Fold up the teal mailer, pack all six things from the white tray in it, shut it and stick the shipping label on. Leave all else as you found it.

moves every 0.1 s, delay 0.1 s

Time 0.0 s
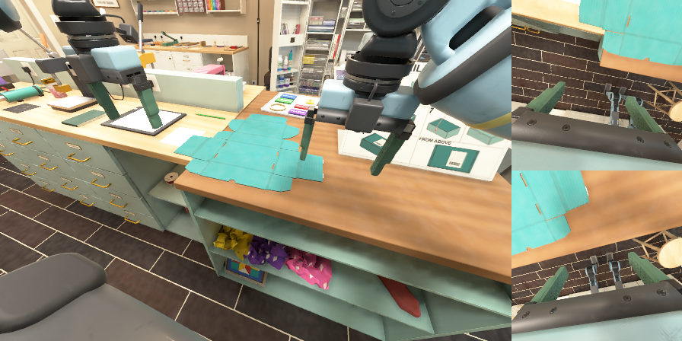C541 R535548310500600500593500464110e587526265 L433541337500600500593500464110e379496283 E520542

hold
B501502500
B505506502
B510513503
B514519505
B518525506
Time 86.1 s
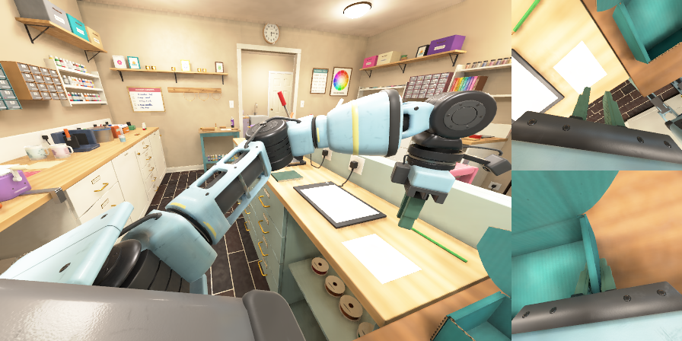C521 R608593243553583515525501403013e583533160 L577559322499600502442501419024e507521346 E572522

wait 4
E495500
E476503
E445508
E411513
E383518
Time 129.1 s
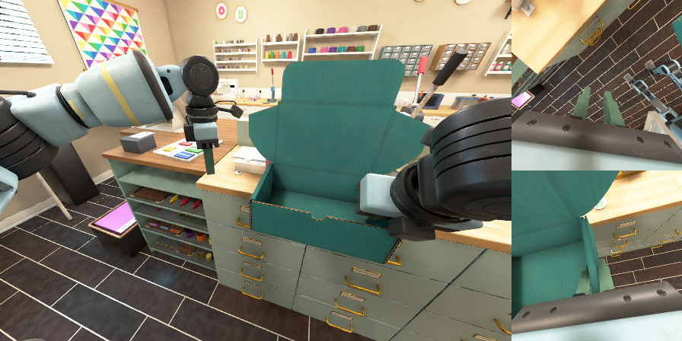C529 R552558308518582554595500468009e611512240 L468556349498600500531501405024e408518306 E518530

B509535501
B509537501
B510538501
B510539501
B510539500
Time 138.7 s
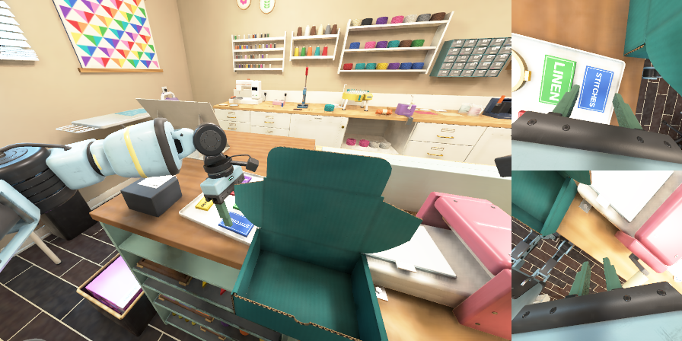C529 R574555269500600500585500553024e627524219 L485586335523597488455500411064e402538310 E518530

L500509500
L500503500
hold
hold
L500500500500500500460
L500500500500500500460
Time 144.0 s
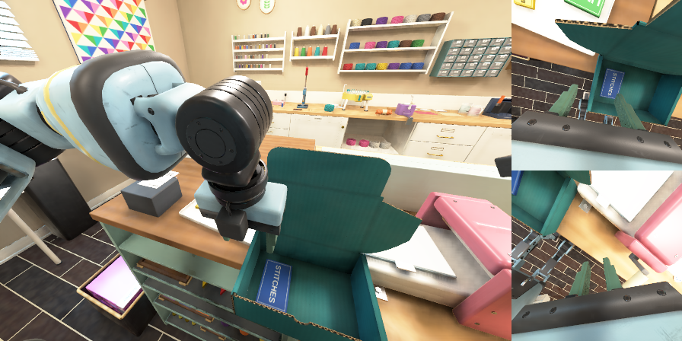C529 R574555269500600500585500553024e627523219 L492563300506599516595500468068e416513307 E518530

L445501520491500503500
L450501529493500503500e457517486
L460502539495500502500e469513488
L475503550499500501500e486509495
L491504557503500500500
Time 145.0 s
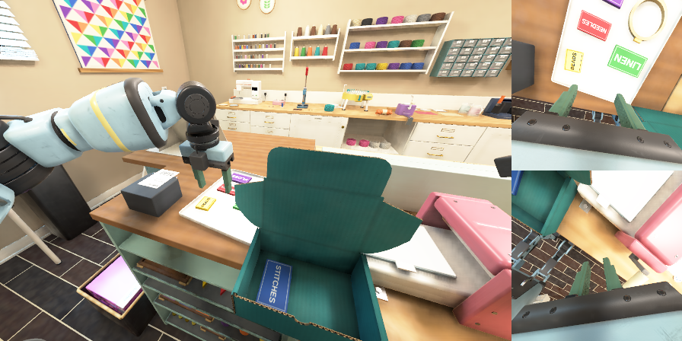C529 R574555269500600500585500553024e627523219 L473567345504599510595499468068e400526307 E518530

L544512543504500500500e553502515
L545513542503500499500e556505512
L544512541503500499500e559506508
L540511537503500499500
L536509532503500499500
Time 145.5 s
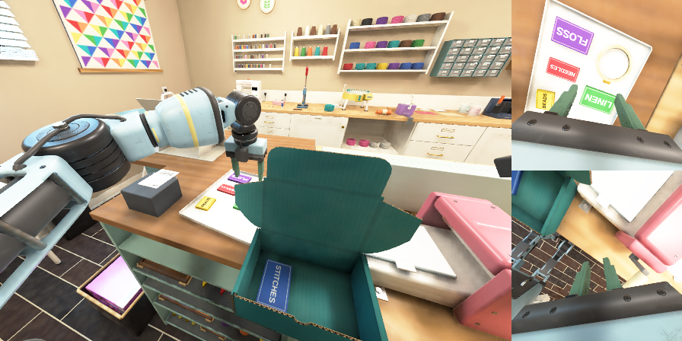C529 R574555269500600500585500553024e627523219 L495573368505599513595500468068e428527314 E518530

L528508525503500499500
L521506517
L511503509502500500500
L505501503
hold
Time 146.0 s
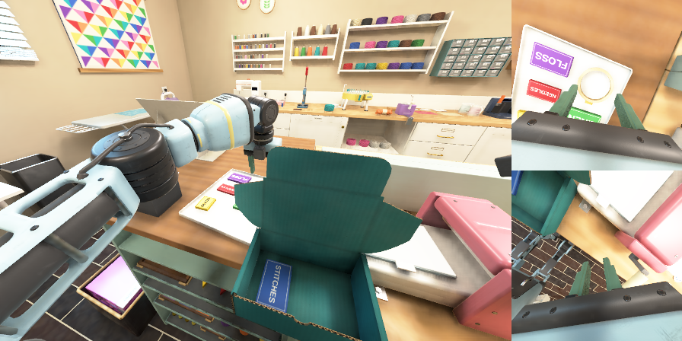C529 R574555269500600500585500553024e627523219 L506576377506599516595500468068e450531312 E518530

hold
hold
L499501500500500500460
L490508502500500500460
L481516504500500500460
L477524505500500500473
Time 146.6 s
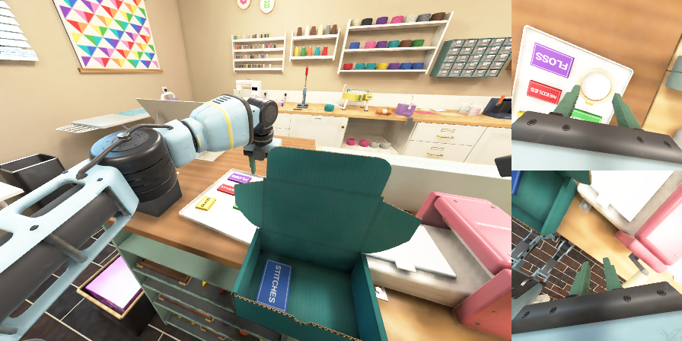C529 R574555269500600500585500553024e627523219 L504577378505598516595500468052e448531313 E518530

L479528504
L487526502e484510503
L496521501e494508501
L501511500e499505500
L500504500e500500500
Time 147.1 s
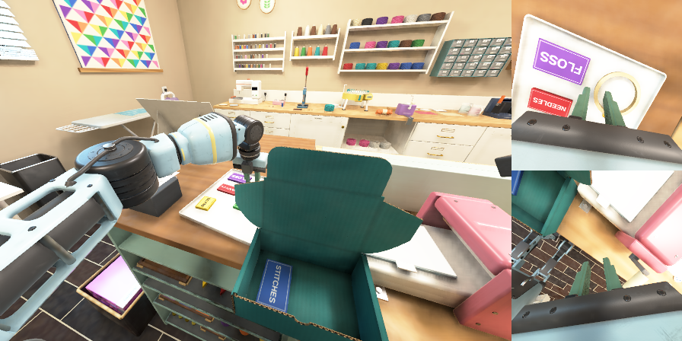C529 R574555269500600500585500553024e627523219 L496590379506598516595500468025e439537315 E518530

Le500498500
hold
L500501500500500500475
hold
hold
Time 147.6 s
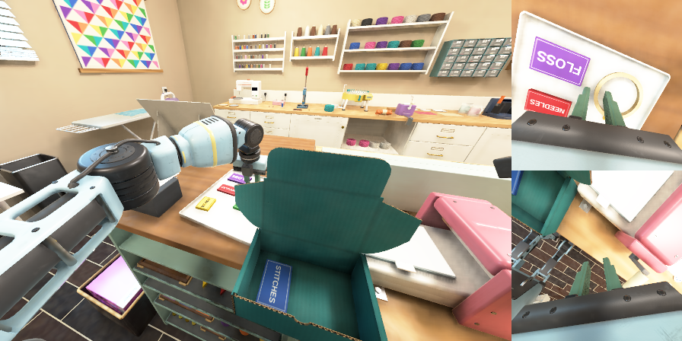C529 R574556269500600500585500553024e627523219 L496591379506598516595500468025e439538315 E518530

hold
hold
hold
L500498500
L500487500
L499474498
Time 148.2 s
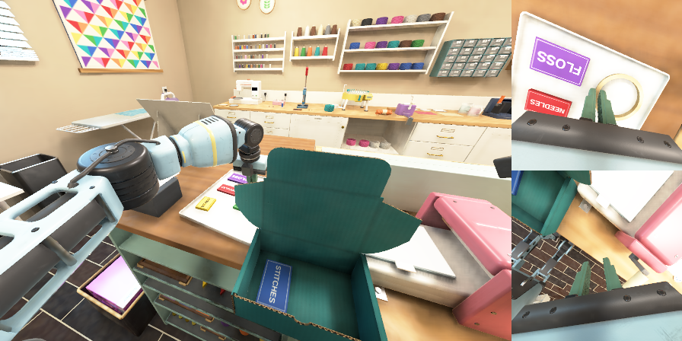C529 R574556269500600500585500553024e627523219 L496591379506598516595500468006e439538315 E518530

L492462491
L482459482
L472468472
L466481465e446487493
L462488461e442490488
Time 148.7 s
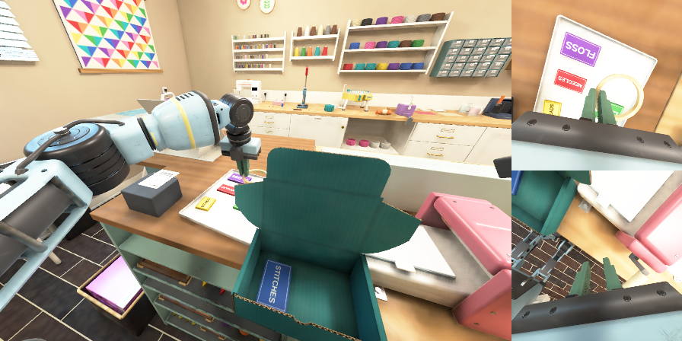C529 R574556269500600500585500553024e627523219 L488573371506598517595500468006e427529314 E518530

L459489458e444493485
L458490456
L459490454
L463492451
L469493447499500501500e459500476
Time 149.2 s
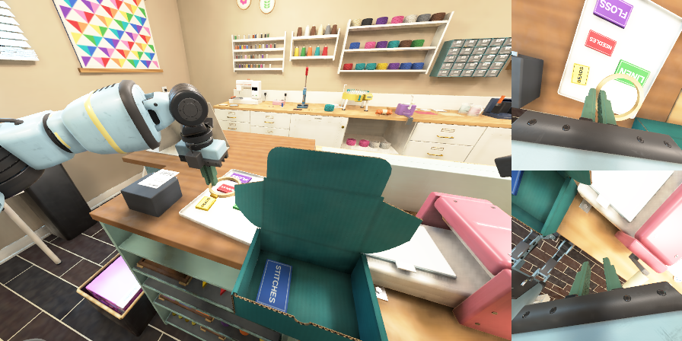C529 R574555269500600500585500553024e627523219 L466567348506598517595500468006e397526305 E518530

L478495443e467499478
L487497440e474500481
L502499441e489496490
L517500444e504490500
L534499454
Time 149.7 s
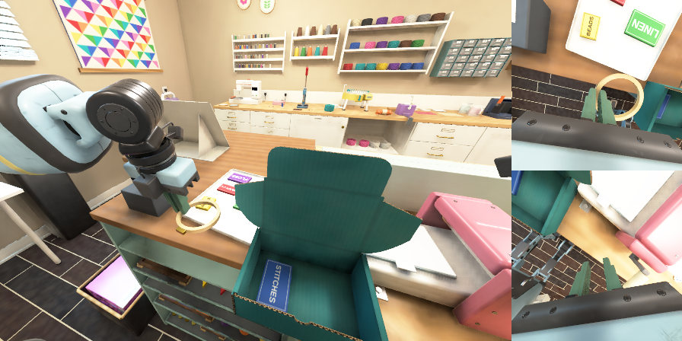C529 R574555269500600500585500553024e627523219 L459564318506598517595500468006e381526295 E518530

L548500465
L556501474
L559501480e560480521
L560500483500500500500e564480516
L560499483e564484512
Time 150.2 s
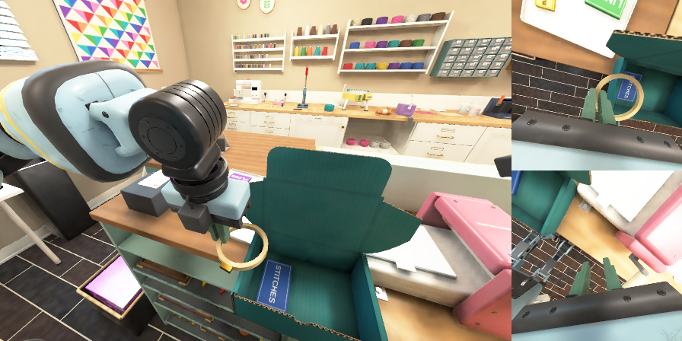C529 R574555269500600500585500553024e627523219 L486564301505599516595501468006e403516305 E518530

L560500483e563488507
L560502484e563491502
L552515486
L540532489
L523545495
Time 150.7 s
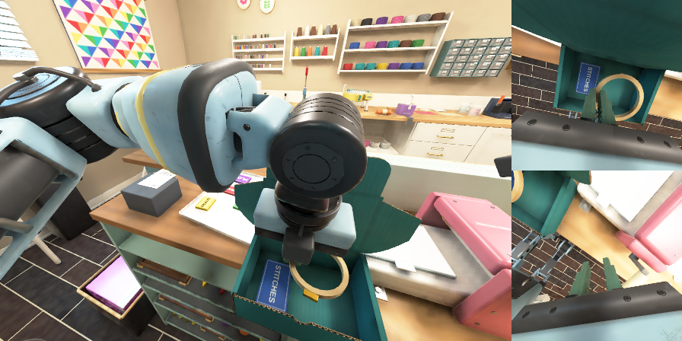C529 R574555269500600500585500553024e627523219 L515569292504599516595501468006e437511308 E518530

L509551499
L501545501e506520506
L499533501
L500518500
L500507500
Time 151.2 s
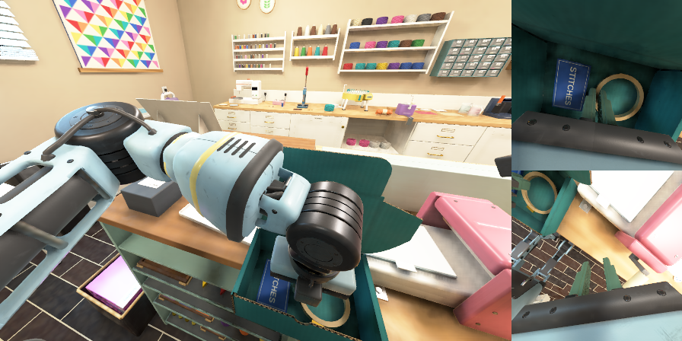C529 R574555269500600500585500553024e627523219 L519590291505599516595500468006e445521311 E518530

hold
hold
L500500500500500500515
L500500500500500500511
hold
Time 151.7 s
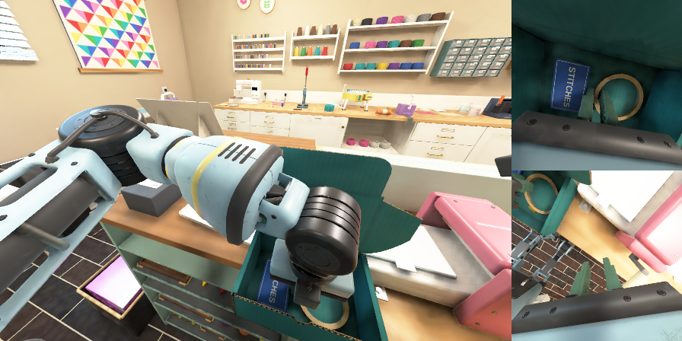C529 R574555269500600500585500553024e627523219 L519591291505599516595500468020e445522311 E518530

hold
hold
L500491500
L500478500
L500462499
L499451499
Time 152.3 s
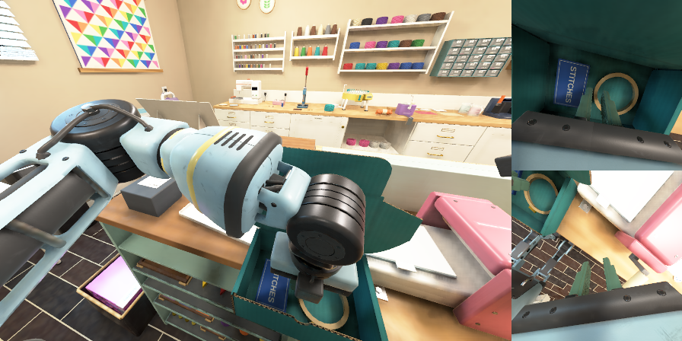C529 R574555269500600500585500553024e627523219 L519584291505599516595500468017e445520311 E518530

L489450502499500500500e484475492
L475455507498500501500
L459471512496501501500
L448489515495501502500
L442499517495501502500e442512499
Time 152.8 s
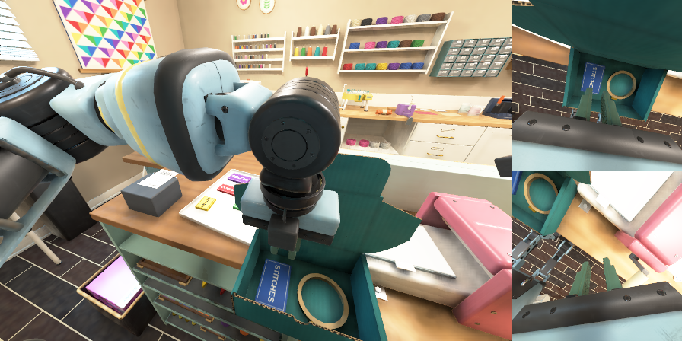C529 R574555269500600500585500553024e627523219 L506563295505599513595500467017e432511308 E518530

L441501517495501502500e440512494
L441501517495501502500
L442501519495501502500
L448502528495501502500
L456502538495502502500
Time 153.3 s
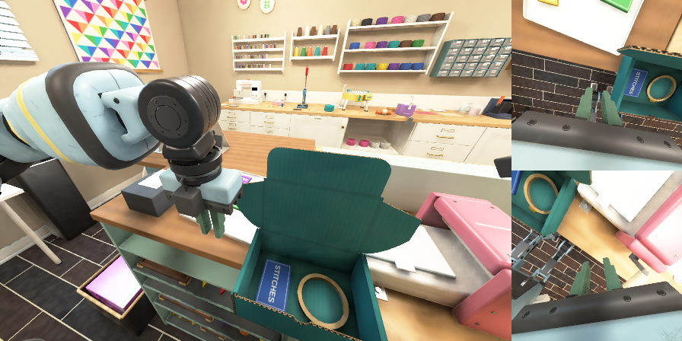C529 R574556269500600500585500553024e627523219 L476563306502600504594499466017e400519305 E518530

L471503548497503502500e484512495
L487504556499503501500e503505503
L504506558500503501500e519502511
L518509557500503501500e533502517
L532514550501503501500e544503520
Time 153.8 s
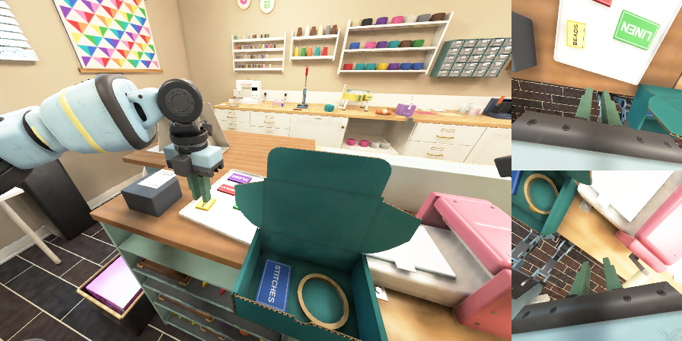C529 R574555269500600500585500553024e627523219 L467565333500600499592499461017e395525304 E518530

L542517542501503500500e549504519
L547518534501503500500
L547518528501502500500
L539515521501502500500
L529511516
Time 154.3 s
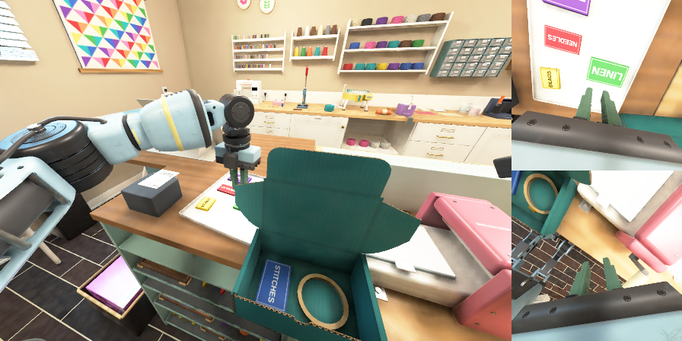C529 R574556269500600500585500553024e627523219 L489574352500600499590500456017e420528313 E518530

L517507509
L508503503
hold
hold
L500500500501501500540
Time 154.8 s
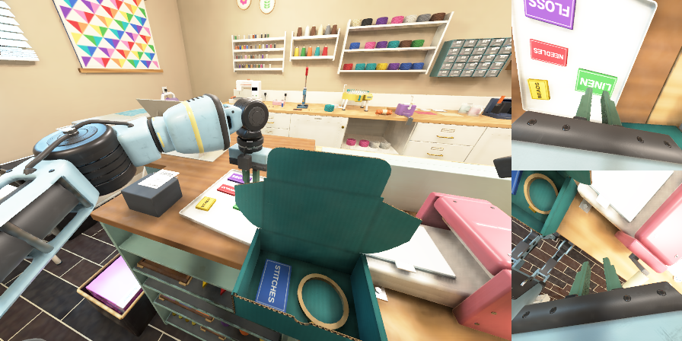C529 R574556269500600500585500553024e627523219 L495576355500600500590500456017e430529314 E518530

L500500500501501500540
L500500500500500500540
L500500500500499500540
L500500500500500500540
L500500500500500500537
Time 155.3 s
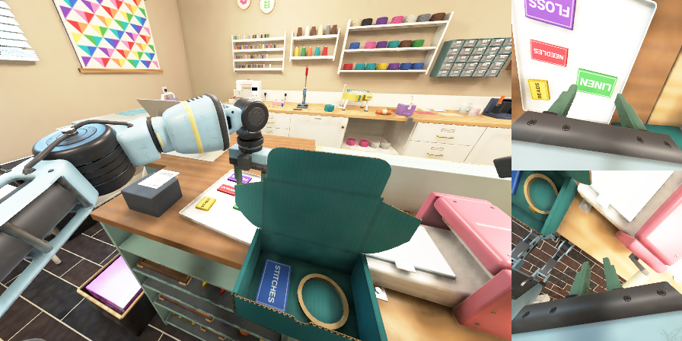C529 R574556269500600500585500553024e627523219 L495576355500600500590500456077e429529314 E518530

hold
hold
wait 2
L500501500
L499507499
L497517496
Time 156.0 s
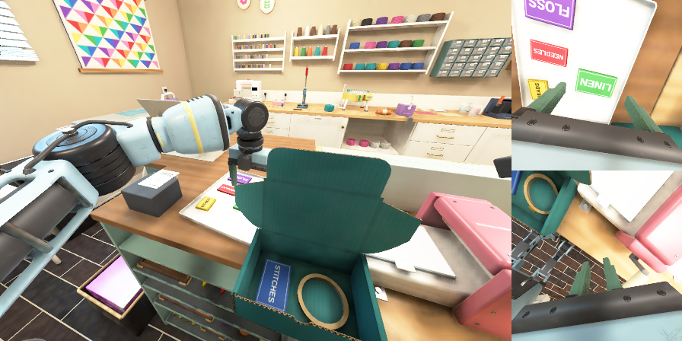C529 R574556269500600500585500553024e627523219 L495576355500600500590500455107e429530314 E518530

L497526495
L497530496500501500500e493512502
L498527498e495510501
L499520499e498506501
L500512500e501503501
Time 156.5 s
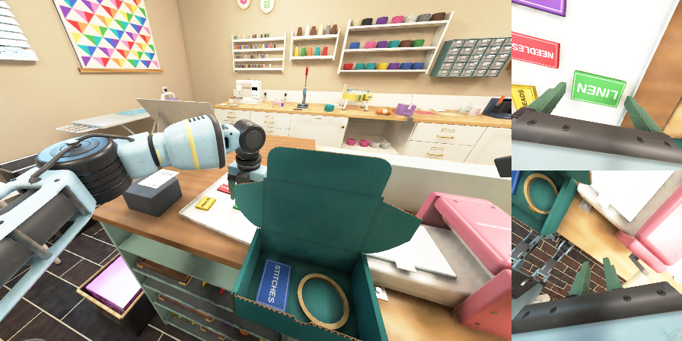C529 R574555269500600500585500553024e627523219 L494589353500600500589500455107e426535315 E518530

Le499503500
hold
hold
hold
hold
L500500500500500500460
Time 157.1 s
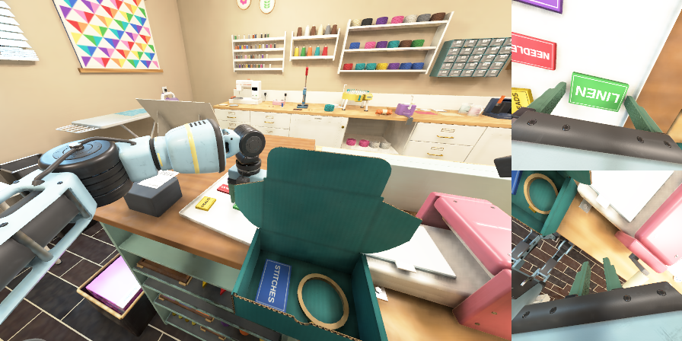C529 R574555269500600500585500553024e627523219 L494591353500600500589500455107e426536315 E518530

L500500500500500500460
L500500500500500500460
L500500500500500500490
L500500500500500500490
L500500500500500500490
L500496500500500500490
L500485500
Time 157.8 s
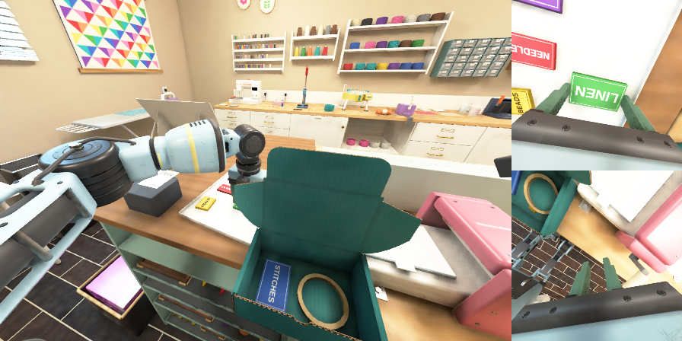C529 R574555269500600500585500553024e627523219 L494591353500600500589500455092e426536315 E518530

L498472499
L490461494500499500500
L480457489e481477494
L466464483499498500500
L456474476499497500500
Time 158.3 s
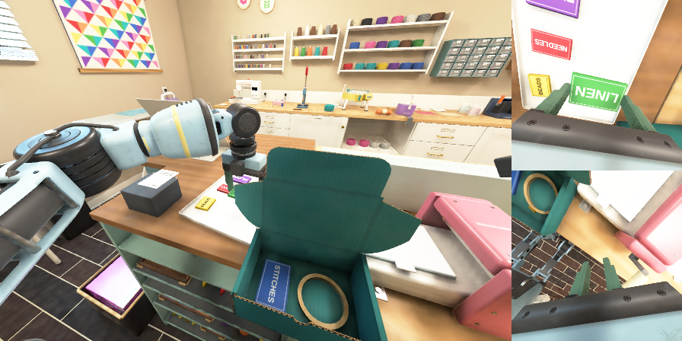C529 R574555269500600500585500553024e627523219 L489576351500600501590500456092e421529313 E518530

L453482470500497500500
L457485463500497501500
L466489455499497501500e459495481
L478493448499496501500
L492496443499496501500
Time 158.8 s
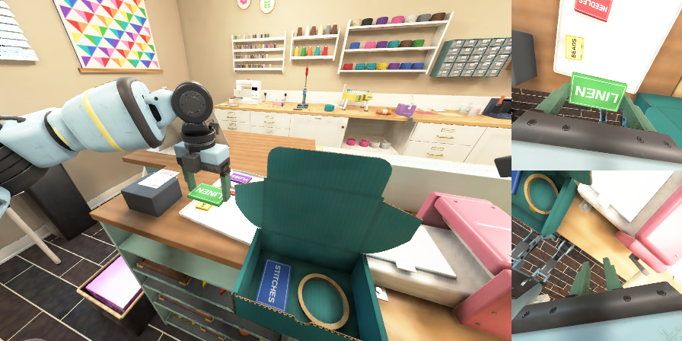C529 R574555269500600500585500553024e627523219 L468565333500600501592500461092e396525305 E518530

L506499444499497500500
L524500450499497500500
L539500459e531484511
L551500470499499500500
L556500478499499500500
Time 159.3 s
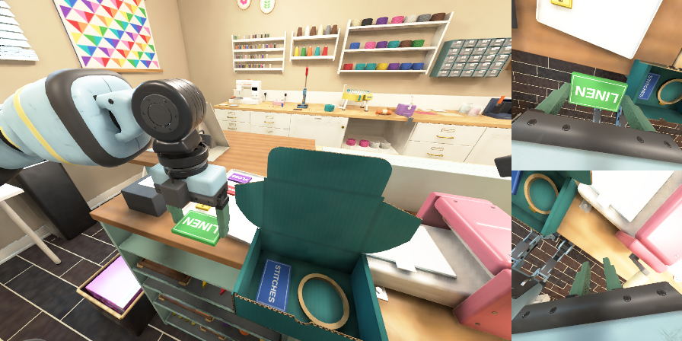C529 R574555269500600500585500553024e627523219 L474564306500600501594500466092e397521304 E518530

L558500482
L559500484500499499500e559488508
L558501485e559489503
L555506485e556496501
L546521488e547505501
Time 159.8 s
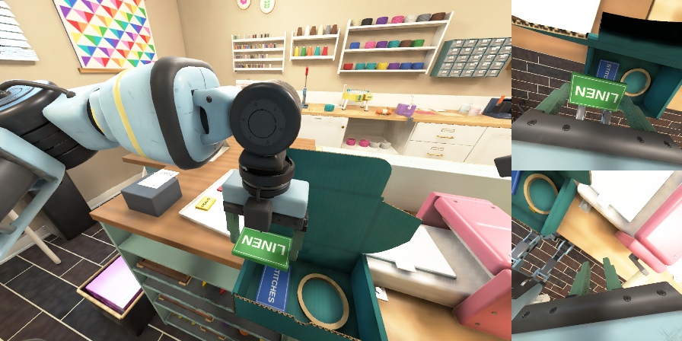C529 R574555269500600500585500553024e627523219 L504564296499600500595500468092e428514310 E518530

L534536492500499500500
L517546496
L505547499
L500538501
L499525501
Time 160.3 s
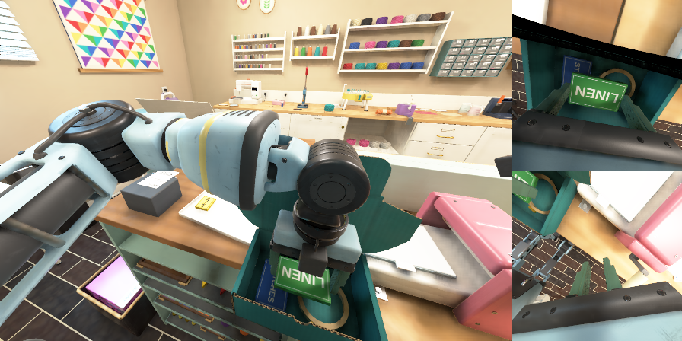C529 R574555269500600500585500553024e627523219 L519582292499600500595501469092e444522311 E518530

L500512500
hold
hold
L500500500500500500514
L500500500500500500511
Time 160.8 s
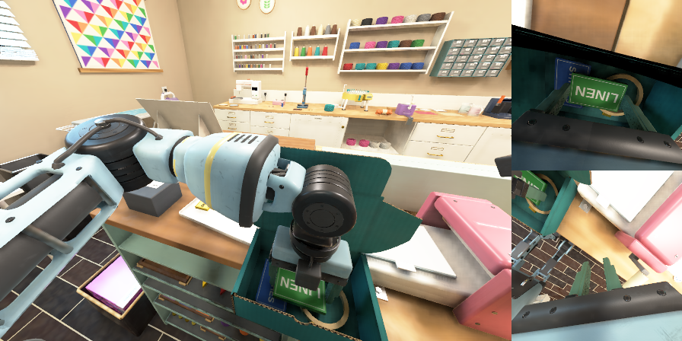C529 R574555269500600500585500553024e627523219 L519589292500600500595500468092e444526312 E518530

hold
hold
L500499500
L500490500e498491498
L500477500
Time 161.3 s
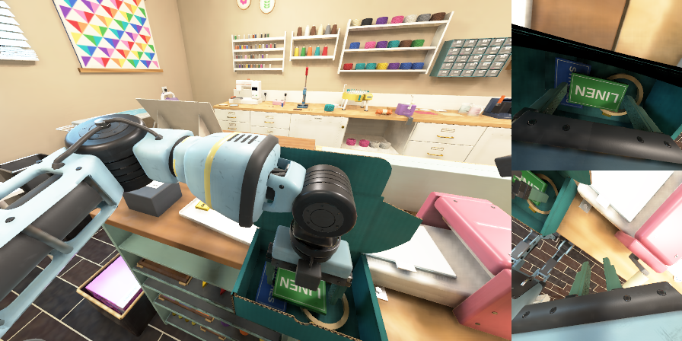C529 R574555269500600500585500553024e627523219 L519589291500600499595500468103e444526312 E518530

L500461500
L498449500
L485451504500501500500
L466463509e464482496
L450479514
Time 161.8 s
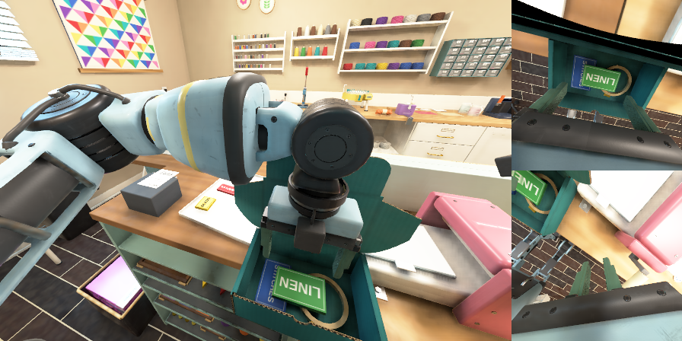C529 R574555269500600500585500553024e627523219 L514567293500600500595500468103e440516310 E518530

L443492516500501500500
L440500517
L439501517500501500500
L440501520500501500500e440513486
L443502525501501500500e444513482
